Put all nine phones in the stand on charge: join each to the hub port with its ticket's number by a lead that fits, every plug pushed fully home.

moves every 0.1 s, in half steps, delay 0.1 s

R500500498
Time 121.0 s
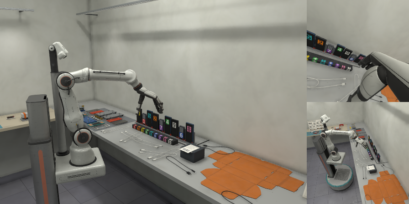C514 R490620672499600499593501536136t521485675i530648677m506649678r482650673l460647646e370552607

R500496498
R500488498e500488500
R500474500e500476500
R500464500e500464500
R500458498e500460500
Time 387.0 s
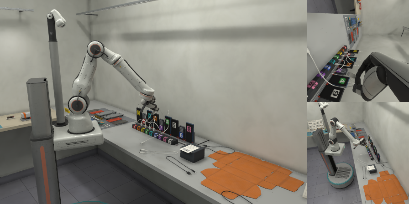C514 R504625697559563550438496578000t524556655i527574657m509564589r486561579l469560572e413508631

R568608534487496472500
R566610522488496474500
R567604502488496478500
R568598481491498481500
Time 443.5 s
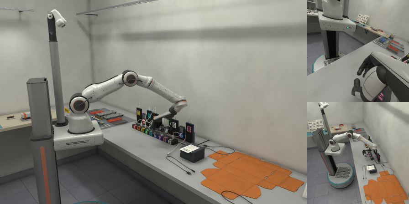C514 R506664669486595471411501546004t525548654i525585657m509562605r486557594l469555585e460555650

hold
hold
hold
hold
B501496500
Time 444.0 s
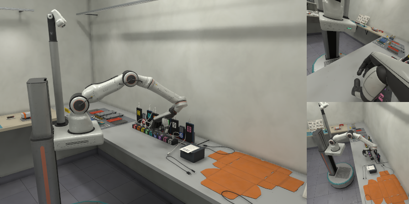C514 R506664670485595471411500545004t525548654i525585657m509562605r486557594l469555585e460556651

B506485500
B512470500
B516458500
B518451501
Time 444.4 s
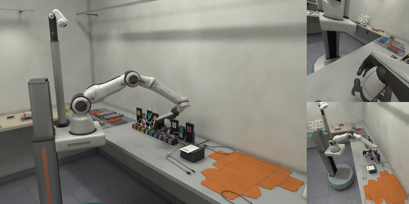C514 R512664663486595471411501545004t525548654i525585657m509562605r486557594l469555585e465556646

B517454501
B514462500
B509475500
hold
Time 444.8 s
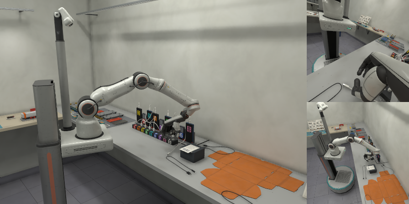C514 R525664647485595471411500545004t525548654i525585657m509562605r486557594l469555585e478556630

hold
R496496503 B500500500
R500484498500500500500
R501478496
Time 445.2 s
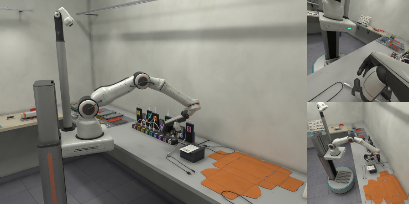C514 R526664647485595471411500545004t525548654i525585657m509562605r486557594l469555585e480556628

R499492496
R499520496
R501552494
R501572494498502500500
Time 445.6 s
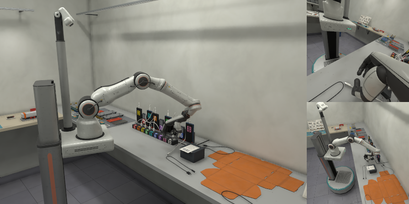C514 R526665646485595472411500545004t525548654i525585657m509562605r486557594l469555585e480556627

R501572494
R501556494
R499538496502498498500
R500522498
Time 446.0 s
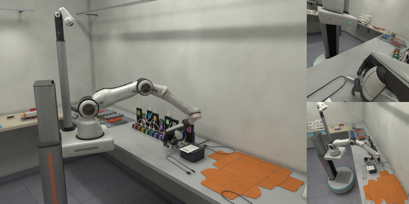C514 R527679645484594471411499546004t525548654i525585657m509562605r486557594l469555585e484566628

R500508498
R500504498500500498500
hold
hold
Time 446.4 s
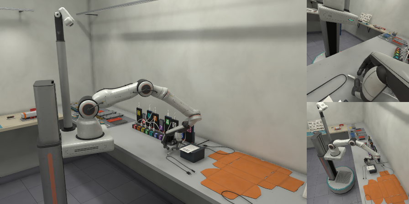C514 R527682645485594471411500546004t525548654i525585657m509562605r486557594l469555585e484567628

R498498498
hold
hold
hold
R498500500503500504500
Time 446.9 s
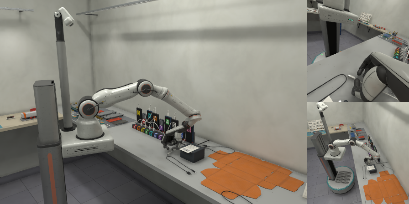C514 R527682645485594471411500546004t525548654i525585657m509562605r486557594l469555585e484567628

R498502500506500509500
R498504498510502513500
R497506496513502516500
R497506496513502516500
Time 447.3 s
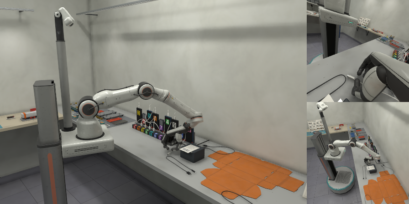C514 R526682645478595476412491546004t525548654i525585657m509562605r486557594l469555585e486572627

R498506498511502517500
R498506498506502511500
R498510498503502506500
R496510501
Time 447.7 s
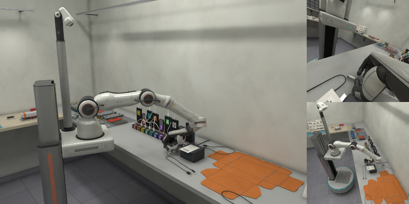C514 R526684645469593483414480546004t525548654i525585657m509562605r486557594l469555585e488582624

R496510501
R498510500
R500508498
R500506498
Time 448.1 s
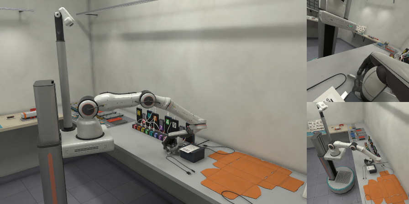C514 R526686646468593483414479547004t525548654i525585657m509562605r486557594l469555585e489585624

hold
R498500500
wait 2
Ri500499499
Rt500505500i501494499
Ri501495500
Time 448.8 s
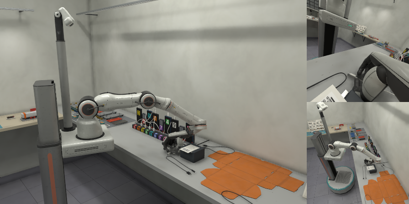C514 R526687646468593483414479547003t525549654i525585657m509562605r486557594l469555585e489586624

Ri501495500
Rt500503500i500495500
Rt500503500i500495500
Rt500503500i501495500
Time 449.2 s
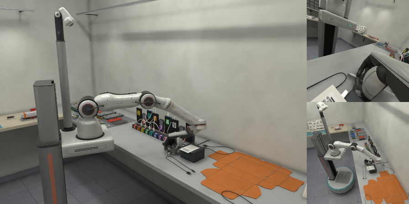C514 R526687646468593483414479547000t525554655i526578657m509562605r486557594l469555585e489586624

Rt500504500
Rt500504500i500498500
Rt500502499i500497499
Rt501504497i501494496m500500496r500501496l501501497
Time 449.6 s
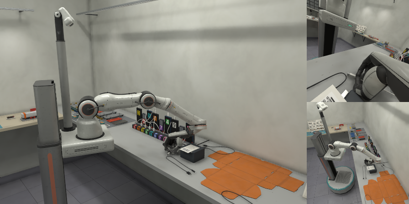C514 R526687646468593483414479547000t524557655i527576658m509562605r486557594l469555585e489586624

R498500498t501507495i502491494r500500496l501501496
Rt501508495m500500495r500500496
Ri501491495m500500495r500500496l501501496
Rm500500496r500500496
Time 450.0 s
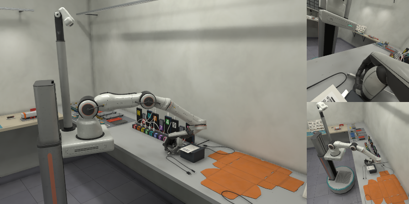C514 R526687646468593483414479547000t525556654i527575657m509562600r486557589l470556581e489586624

Rt501509496m500500496r500501496l501501497
Rm500500496r500501496l500501497
R498492500
R498476498m500500496r499501496l500501497
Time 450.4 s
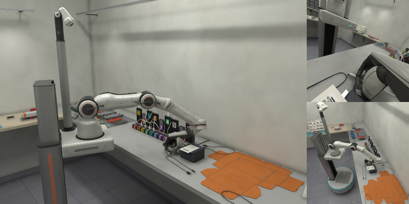C514 R526687646468593483414479547000t524556655i526575657m509562594r486558584l470558576e489586624

R498460498504504501500
R499450496512516502500i502491495m500501497r500501497l500501498
R499452492520526501500m500502498r500502498l500501498
R500456488529534502500
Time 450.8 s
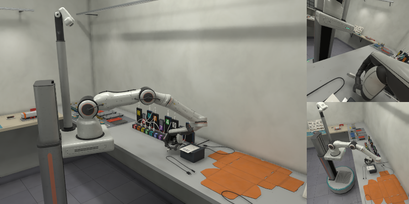C514 R526679646467594491418476552000t524557655i527575657m509563590r486559580l469559573e488579622

R498462488531540503500
R500464486531546503500
R498468488529546502500
R496472488528546500500
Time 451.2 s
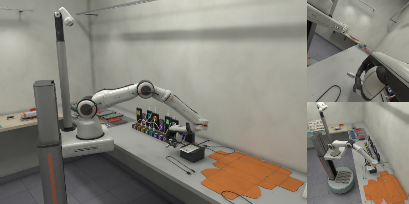C514 R526671645468592521436462568000t524557655i527574657m509564589r486560580l469560572e487566610

R496472488526548500500
R496472488522550501500
R494472489520550501500
R493474491518550499500
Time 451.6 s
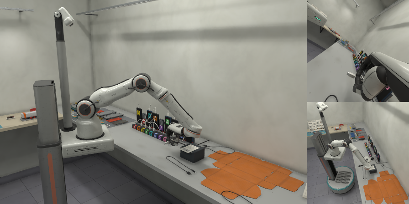C514 R526665645481586547464450578000t524557655i527574657m509564589r486560580l469560572e483554598

R493472491514550496500
R493472493509550494500
R491472495507550495500
R489472496501550494500
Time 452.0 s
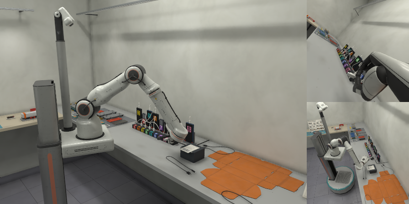C514 R527659644504582557493443582000t524557655i527574657m509564589r486560580l469560572e474541591

R489468496494548489500
R489466498490546485500
R490468500483544484500
R488468502477540481500
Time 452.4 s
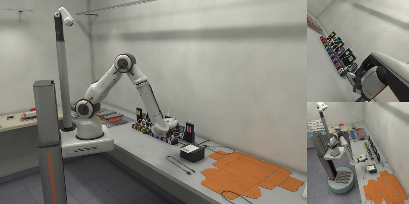C514 R526652642531583547519446582000t524557655i527574657m509564589r486560580l469560572e461526592

R488466504470536478500
R489468506464532477500
R491472506460526476500
R497474505458520476500
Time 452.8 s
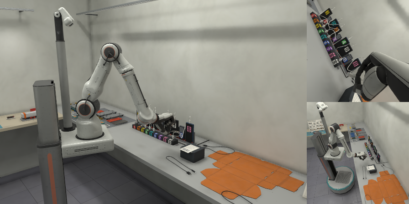C514 R526646641552584516534462586000t524557655i527574657m509564589r486560580l469560572e441512601

R505476507460516480500
R512482510463510482500
R510494511463506486500
R499512508462504492500
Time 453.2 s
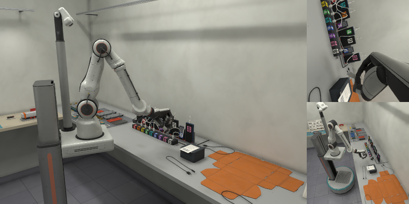C514 R528642640564575486540483590000t524557655i527574657m509564589r486560580l469560572e427506608

R487530506463500498500
R482544503462496500500
R484550501460496502500
R490552504460494502500
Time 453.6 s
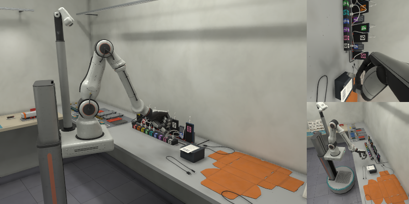C514 R525650640565567465539510591000t524557655i527574657m509564589r486560580l469560572e428507613

R497554507458490501500
R499560506456488503500
R499564504454488503500
R499566504454488503500
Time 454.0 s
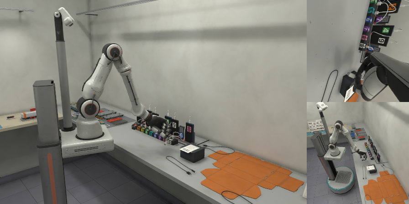C514 R524662640567555450532540586000t524557655i527574657m509564589r486560580l469560572e438513623

R499566504458488505500
R498562502466490505500
R498550500480494503500
R500538500492498501500
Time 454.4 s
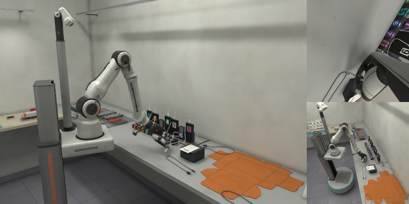C514 R524675640569541441525564573000t524557655i527574657m509564589r486560580l469560572e449524637

R500524500
hold
R498500498
hold
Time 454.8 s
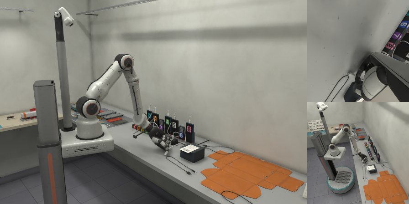C514 R524680641569540440524565572000t524557655i527574657m509564589r486560580l469560572e453529641

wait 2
Rr499501500
Rt501506497i501494496m500499502r500500502l501499502
Rt500499498i499502498m500499508r500499502l502497504
Rt500493500i498509499m500498514r500498507l501498506
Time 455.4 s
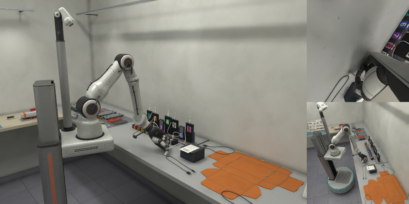C514 R524680640569540440524565572000t524557654i527575657m509563591r486560581l469559573e453529641

Rt500492501i499510501r500498512l501498510
Ri499507501m499500507r500498510
Rm499500503l500499505
Rt500499500
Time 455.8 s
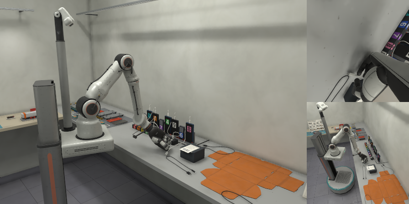C514 R524680641569540440524565572003t524549655i525584657m509562604r486557593l470556584e453529641

hold
hold
hold
R496496501
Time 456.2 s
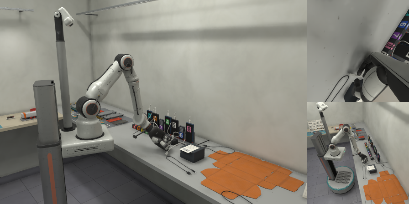C514 R524680640569540440524565572004t524548655i525585657m509562605r486557593l469555584e453529641

R491492506498500500500
R484486513
R477476518
R469462523
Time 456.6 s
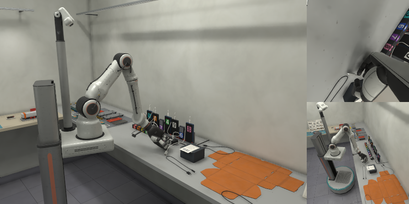C514 R522678643569540440524566572004t524548655i525585657m509562605r486557593l469555584e451528641

R466450528
R468436525
R473426520500500500500
R484444513
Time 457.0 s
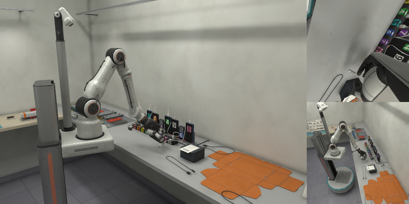C514 R515666648570540441524565572004t524548655i525585657m509562605r486557593l469555584e441520640

R494478503
R500498498
hold
hold
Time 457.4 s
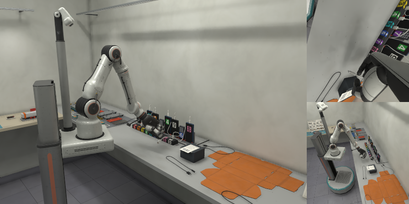C514 R514661649570540441523566572004t524548655i525585657m509562605r486557594l469555584e435515636

R500498498
hold
R502498498
hold
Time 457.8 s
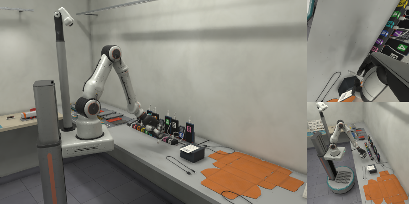C514 R514661649570540440524566572004t524548655i525585657m509562605r486557594l469555584e435516636

hold
hold
R499482496502500500500
R499466496504500499500
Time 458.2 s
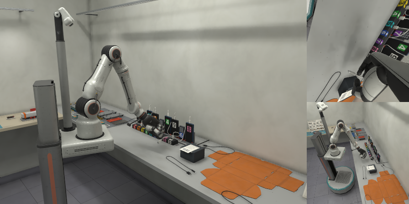C514 R514661649570540440524566572004t524548655i525585657m509562605r486557594l469555584e435516636

R501468496512498498500
R505478495518496497500
R509488494522498499500
R509498493524498500500
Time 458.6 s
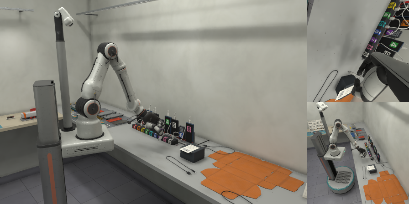C514 R515655649571545446523558578004t524548655i525585657m509562605r486557594l469555584e431511630

R509502493527498502500
R509504493525498502500
R511506494525498504500
R511508492523498506500
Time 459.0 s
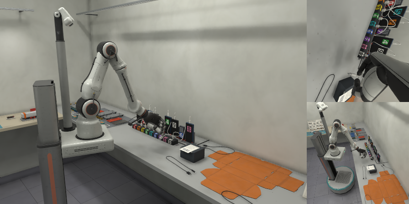C514 R517657649571555456522542588004t524548655i525585657m509562605r486557594l469555584e431510624

R511506492522498509500
R511506494522498509500
R514508496522498511500
R513508494520498511500
